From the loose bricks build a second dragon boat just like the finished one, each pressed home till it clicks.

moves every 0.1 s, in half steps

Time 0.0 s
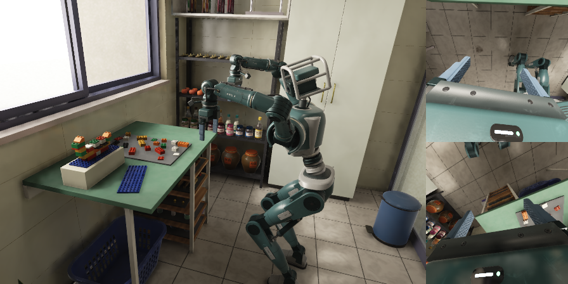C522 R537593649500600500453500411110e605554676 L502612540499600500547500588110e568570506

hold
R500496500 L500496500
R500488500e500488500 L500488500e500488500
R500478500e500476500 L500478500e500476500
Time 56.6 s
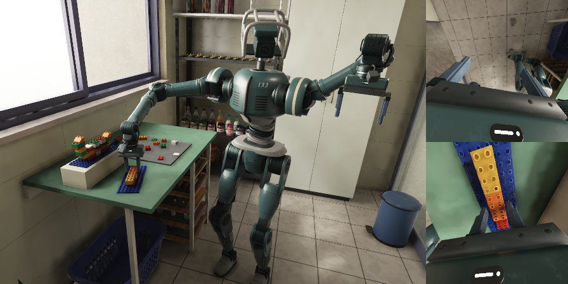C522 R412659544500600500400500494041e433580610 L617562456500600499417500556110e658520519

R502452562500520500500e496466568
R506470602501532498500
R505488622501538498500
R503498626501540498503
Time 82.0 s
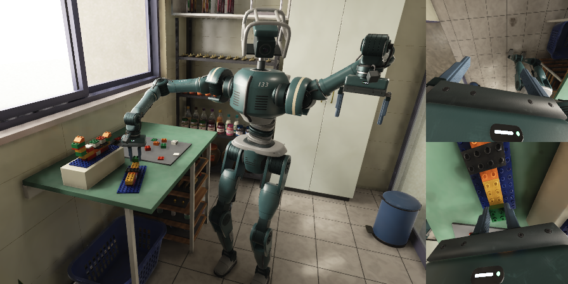C522 R409657565500600500400500492030e435577630 L617562456500600499417500556110e658520519

hold
hold
R500502500
R500506500
R500508500
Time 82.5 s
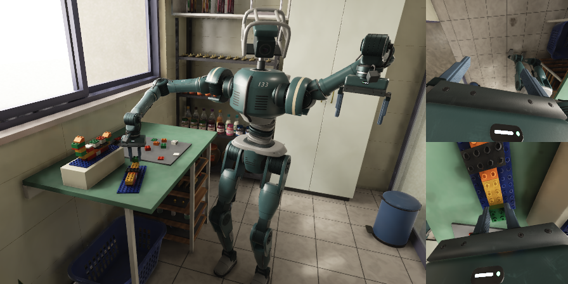C522 R409657565500600500400500492030e435577630 L617562456500600499417500556110e658520519

R500512500
R502516501
R502518501
R502518501501500498500
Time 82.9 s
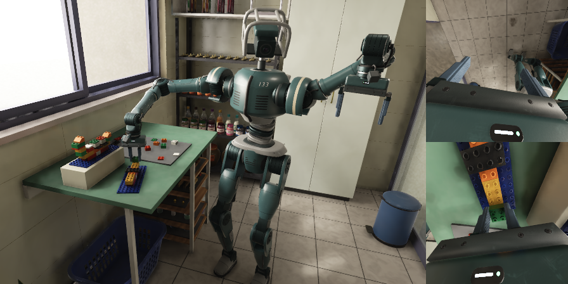C522 R409658565499600500400499492030e435577630 L618563457500600499417500556110e658520519

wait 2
R502508501
R502498501
R502496501
R500496500
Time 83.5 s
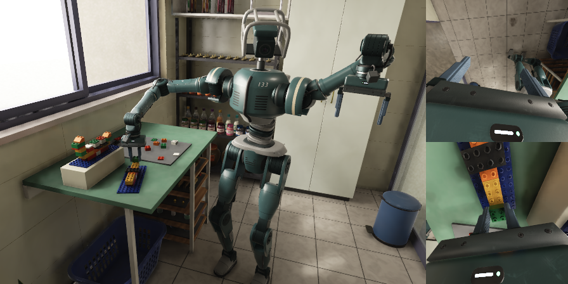C522 R409657565500600500400500492030e435577631 L617563456500600499417500556110e658520519

hold
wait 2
R498500499
hold
R499506497
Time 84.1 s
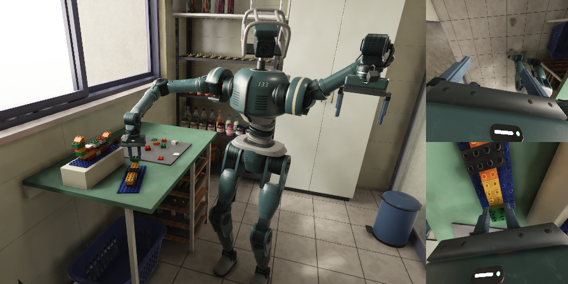C522 R409657565500600500400500492030e435577630 L617562456500600499417500556110e658520519

R501510498
R502514501
R501516503
R501518503
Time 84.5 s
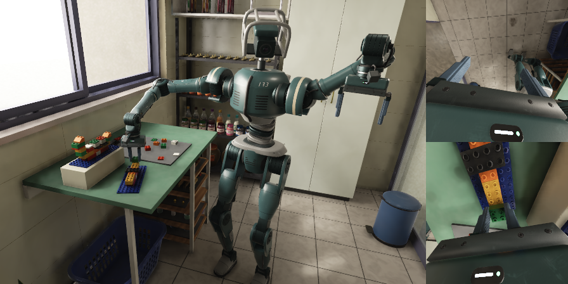C522 R409658565500600500400500492030e435577630 L618563457500600499417500556110e658520519

hold
hold
R501508503
R502498501
R502496501
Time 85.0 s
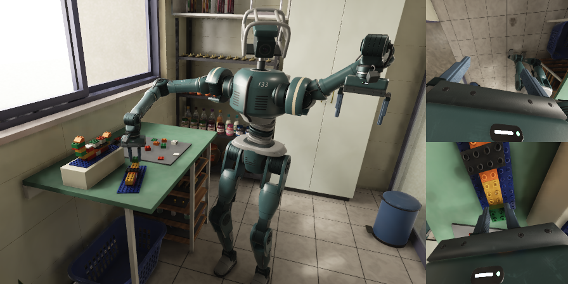C522 R409657565500600500400500492030e435577630 L617563456500600499417500556110e658520519

hold
hold
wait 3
R502500501
R502504501
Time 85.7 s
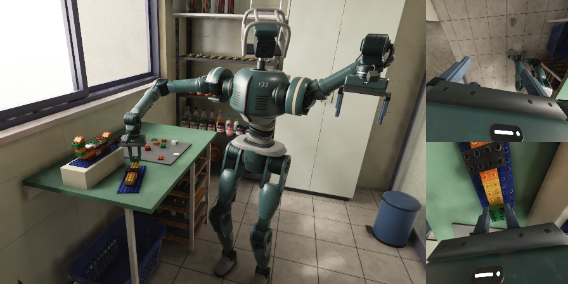C522 R409657565500600500400500492030e435577630 L617562456500600499417500556110e658520519

R502510501
R501514503
R501516503
R501518503
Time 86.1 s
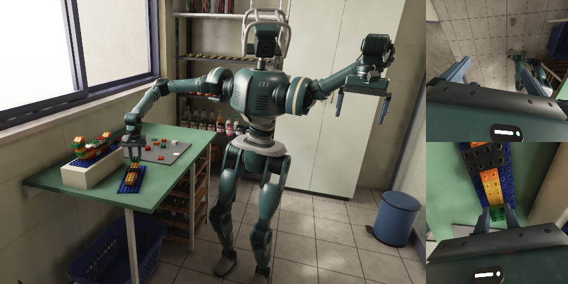C522 R410658565499600500400499492030e435577630 L618563457500600499417500556110e658520519

hold
hold
R501508503
R499498502
R499496502
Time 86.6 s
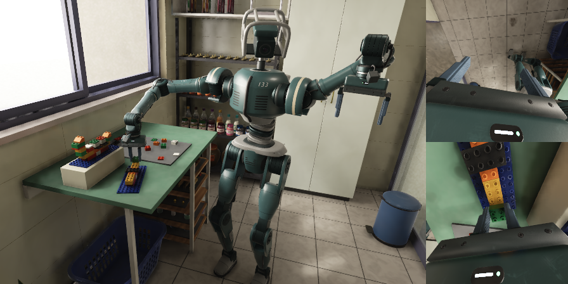C522 R409657565500600500400500492030e435577631 L617563456500600499417500556110e658520519

hold
hold
R498498499
hold
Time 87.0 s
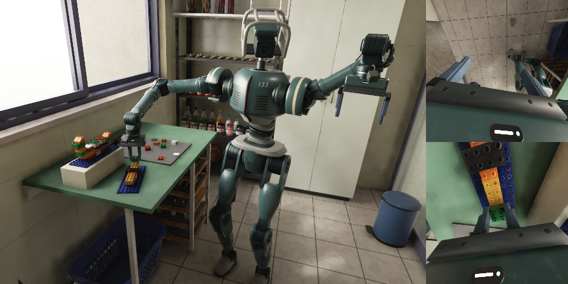C522 R409657565500600500400500492030e435577631 L617562456500600499417500556110e658520519

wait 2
R501502498500498500500
R501506498
R500510500
R501514503
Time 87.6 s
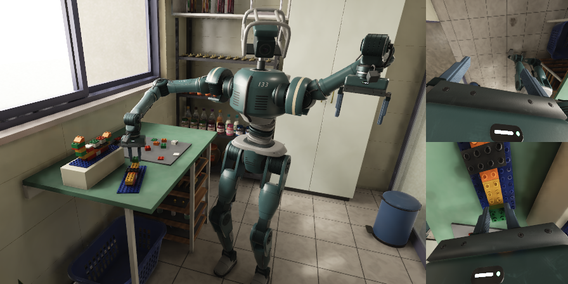C522 R409658565500600500400500491030e435578630 L617562456500600499417500556110e658520519

R501514503
R501512503
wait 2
R500504500
R500500500500500500511
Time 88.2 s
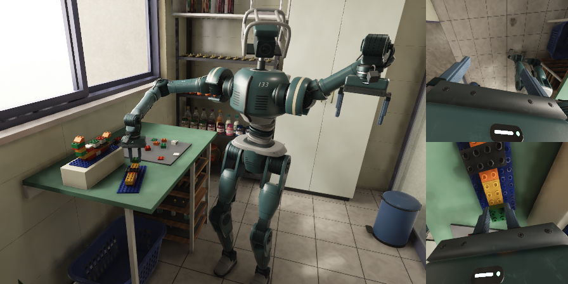C522 R409659565500600500400500491030e435578630 L618563456500600499417500556110e658520519

hold
hold
hold
R499494502
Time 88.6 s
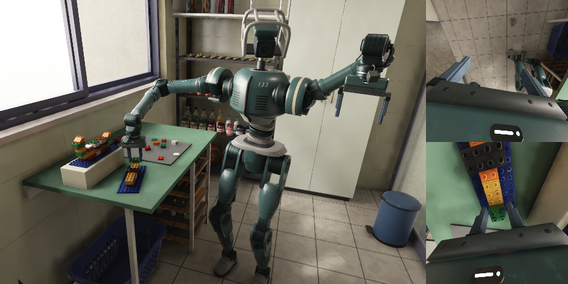C522 R409659565500600500400500491041e435578630 L617562456500600499417500556110e658520519

R499472509
R500452523500498500500
R503458565500492500500
R504480605501486498500
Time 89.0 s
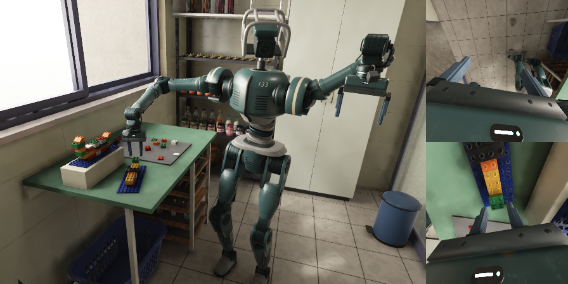C522 R409651571499600500401499489041e437574638 L617563456500600499417500556110e658520519

R504500624501482498500
R505510627500482500503
R505514627498482499500
R504516629498484499500e551474578
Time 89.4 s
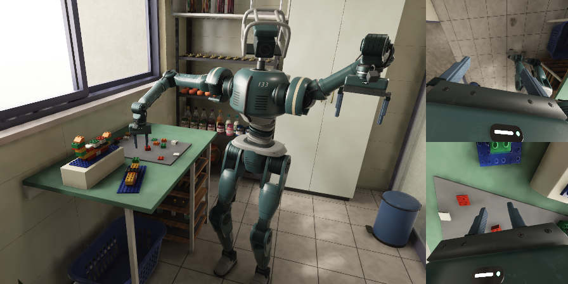C522 R410652598500600500403500476044e446568657 L617563456500600499417500556110e658520519

R503520626500484500500e551478566
R504524617500484500500e549482555
R504530591501488498500
R502534562501492498500
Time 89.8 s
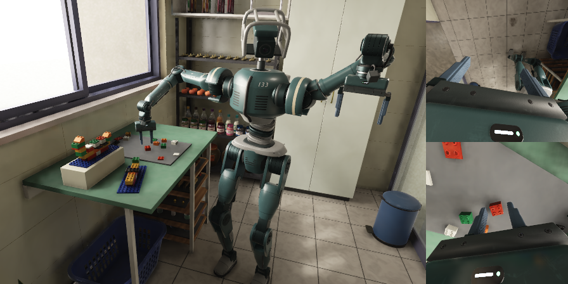C522 R411658622500600500406500465044e455564669 L617562457500600499417500556110e658520519

R501524529
R499508509502498501500
hold
hold
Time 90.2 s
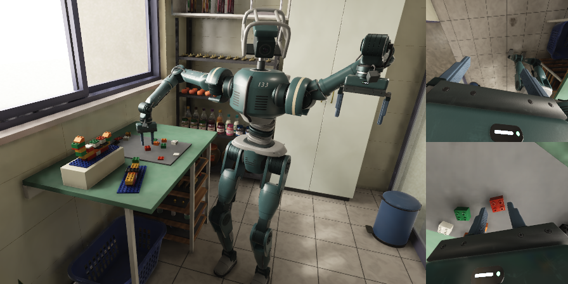C522 R411661626500600500407500463044e456564669 L617563456500600499417500556110e658520519

R498516499
R497530501
R497534501
R499530502
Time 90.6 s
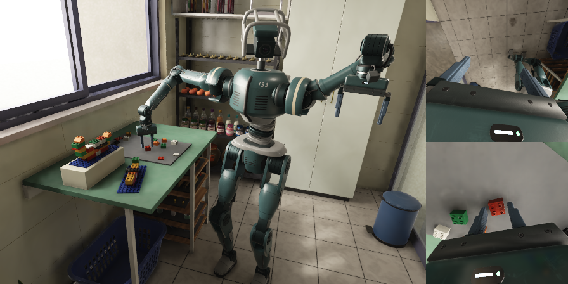C522 R411665626500600500407500463044e453565667 L617563456500600499417500556110e658520519

R499518502
R500506500
hold
R500500500500502500476
R500500500
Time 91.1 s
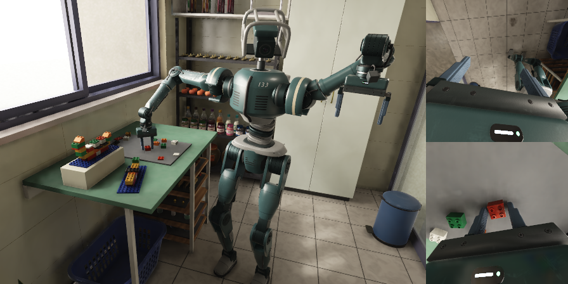C522 R411668626500600500407500464044e452565666 L617563456500600499417500556110e658520519

hold
hold
hold
hold
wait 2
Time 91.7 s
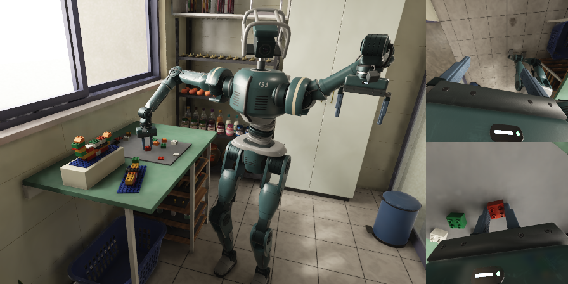C522 R411668626500600500407500464030e452565666 L617563456500600499417500556110e658520519

R500478484
R499456462500504500500
R498448429500508500500
R498456398500512500500
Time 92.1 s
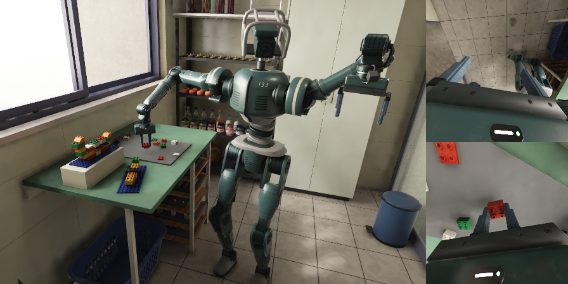C522 R410659616500600500405500468030e452565665 L618562457500600499417500556110e658520519

R497464381500514500500
R497468377500514500500
R499470378500514500500
R499470378500514500500
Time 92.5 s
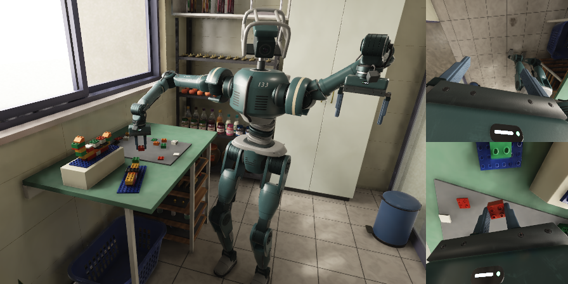C522 R410653593500600500403500477030e443570653 L617562456500600499417500556110e658520519

R499470378500514500500
R497472377500514500500e462512409
R498480380499514502500
R498490384499514502500
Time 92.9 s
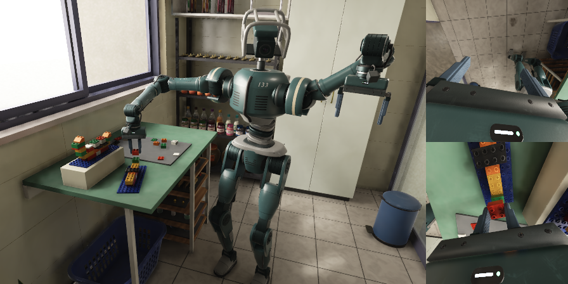C522 R410647564500600500401500488030e435573634 L617563456500600499417500556110e658520519

R499518420
R500538458500504500500
R499534486
R499516497
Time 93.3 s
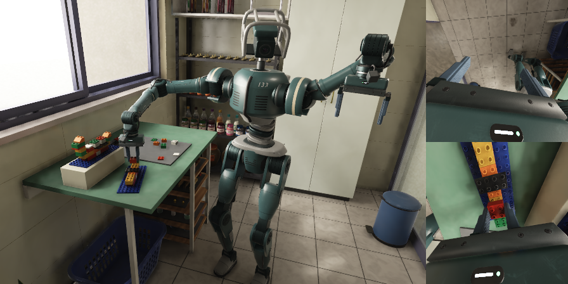C522 R410653555500600500400500492030e433577622 L617562456500600499417500556110e658520519

hold
hold
R500500500
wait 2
R502508501500502500500
R502516501
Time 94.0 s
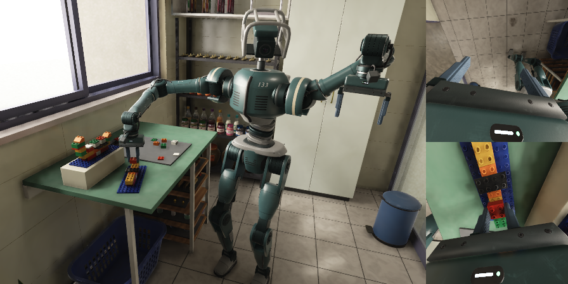C522 R410653555500600500400500492030e433577622 L617563456500600499417500556110e658520519

R502518501
R500518500
R502516501
R502514501
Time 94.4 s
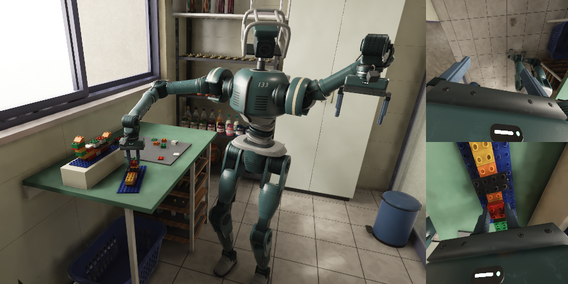C522 R410657555500600500400500492030e434578622 L617563456500600499417500556110e658520519

R500512500
R500514500
R502518501
R501520503
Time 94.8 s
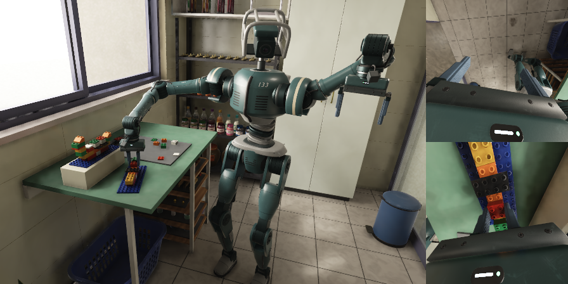C522 R410659555500600500400500492030e434579621 L618563457500600499417500556110e658520519

hold
hold
hold
R501510503
R502502501500500500511
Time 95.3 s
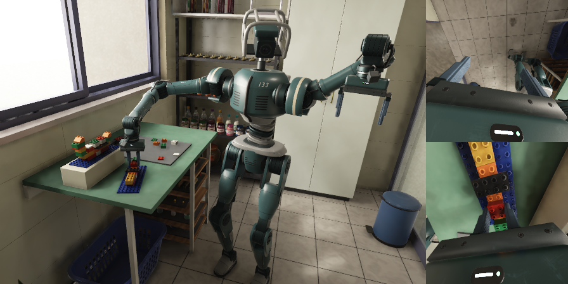C522 R410659555500600500400500492030e434579622 L618563457500600499417500556110e658520519

R500500500
hold
hold
R501494503
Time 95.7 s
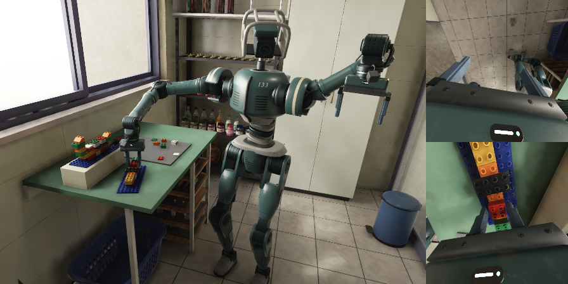C522 R410659555500600500400500492041e434579622 L617562456500600499417500556110e658520519

R499472509
R498450522
R496454561
R495476602500498500503
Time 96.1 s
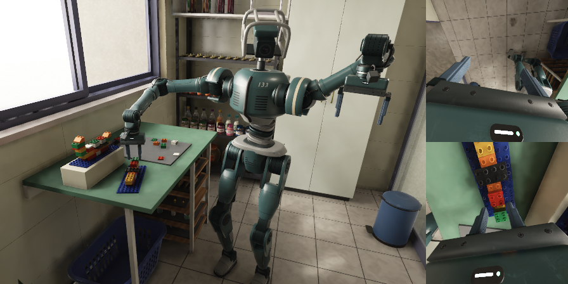C522 R410652559500600500400500492041e434576629 L617563456500600499417500556110e658520519

R499496626
R508506626
R521510625501498498500
R531510624
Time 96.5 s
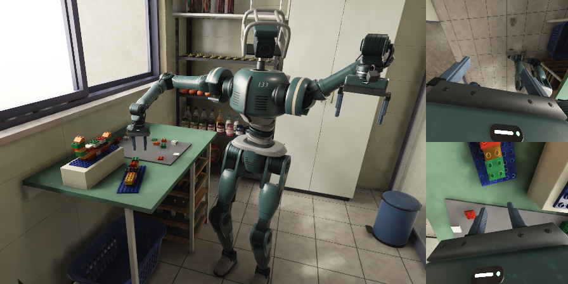C522 R411651585499600500400499491044e442571651 L617562457500600499417500556110e658520519

R539510622
R544510620e567472587
R549510616500498500500
R553510614
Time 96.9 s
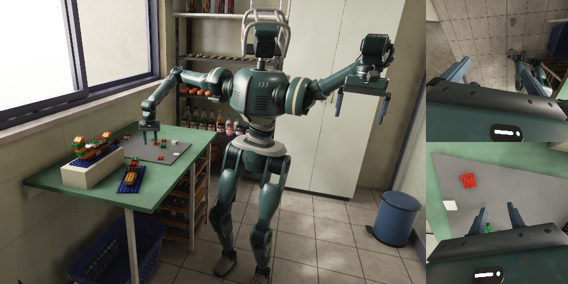C522 R419653611499600500400499490044e456564670 L617562456500600499417500556110e658520519

R555514615
R550518607e573470549
R538528584
R525532555
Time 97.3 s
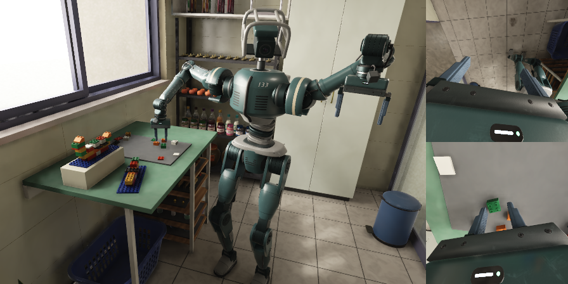C522 R431658636499600500401499489044e471558680 L618563457500600499417500556110e658520519

R511522528501498498500
hold
hold
hold
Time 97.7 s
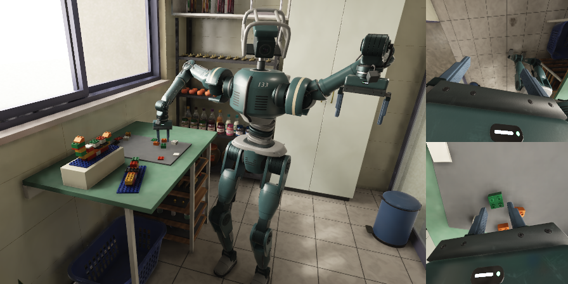C522 R432661639500600500401500488044e471557680 L617563456500600499417500556110e658520519

R501516498
R501530498500502500500
R500536500
R499532502
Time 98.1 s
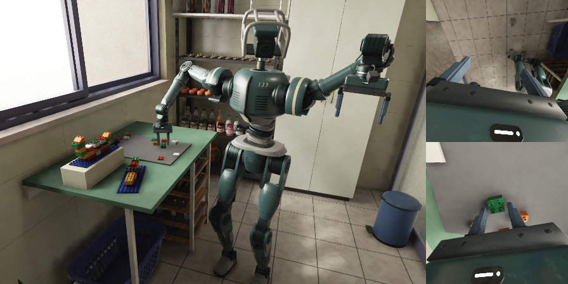C522 R432666639500600500401500489044e468559679 L617563456500600499417500556110e658520519

R500518500
R500506500
hold
R500500500500500500476
hold
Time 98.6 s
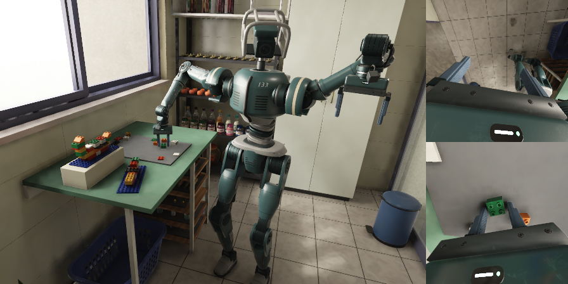C522 R432668639500600500401500489040e467559678 L617563456500600499417500556110e658520519

hold
hold
hold
hold
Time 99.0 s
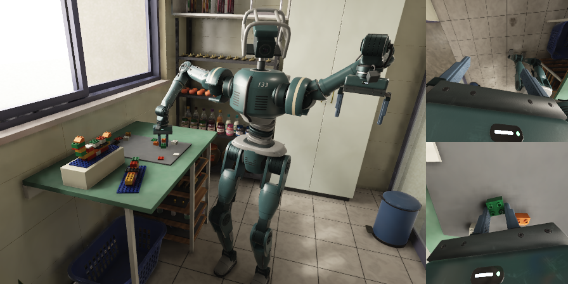C522 R432668639500600500401500489030e467559678 L617563456500600499417500556110e658520519

R500472500
R501446491e533486520
R504440455e515496509
R505450414
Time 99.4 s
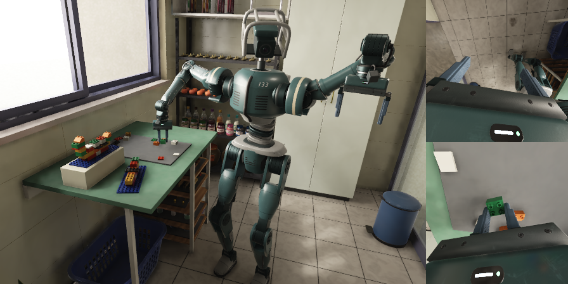C522 R433658633500600500401500489030e470558680 L618562457500600499417500556110e658520519

R504468388
R505486379
R502494377
R496494379
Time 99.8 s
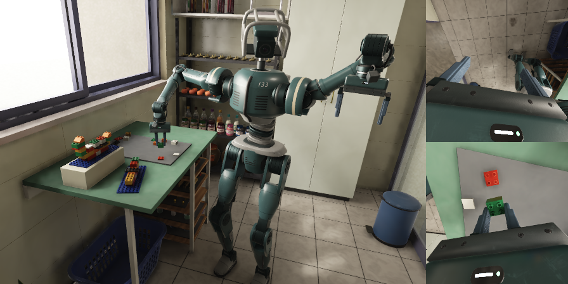C522 R433655610500600500401500489030e457563671 L617563456500600499417500556110e658520519

R489494379500502500500
R485496379
R481496381
R475494382
